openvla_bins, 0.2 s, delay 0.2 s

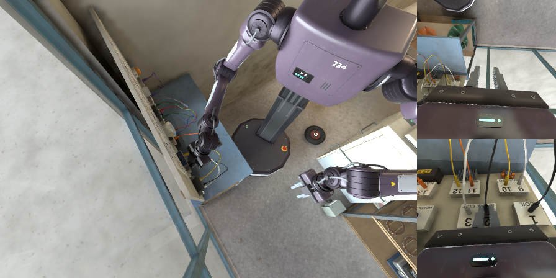R -78 116 927, -38 53 76, 55 79 -28, 11. L 362 211 801, -22 43 87, 46 84 -30, 30. Base. Camera 1125, -4 -32 -95

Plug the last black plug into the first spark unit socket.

128 129 127 131 139 137 0 128 128 128 128 128 128 69 128 128 128
